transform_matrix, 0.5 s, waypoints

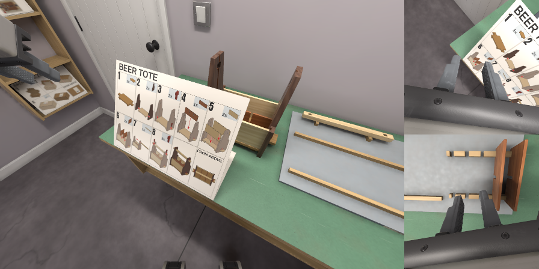R 167 -706 157, 23 -7 -97, -24 -97 1, 26. L 391 312 317, 61 11 -78, 18 -98 0, 36. Base. Head 0 49. Camera 118 0 457, 66 0 -75, 0 -100 0
right matrix: 0.942 -0.244 0.231 0.167 -0.234 -0.970 -0.070 -0.706 0.241 0.012 -0.970 0.157; gripper: 0.026
left matrix: 0.772 0.177 0.610 0.391 0.139 -0.984 0.110 0.312 0.620 0.000 -0.785 0.317; gripper: 0.036
base: 0.000 0.000 0.000
head: 0.000 0.851

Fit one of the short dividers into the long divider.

right matrix: 0.876 -0.458 0.153 0.129 -0.451 -0.889 -0.079 -0.786 0.173 0.000 -0.985 0.135; gripper: 0.023
left matrix: 0.773 0.177 0.610 0.391 0.139 -0.984 0.110 0.312 0.620 -0.001 -0.785 0.317
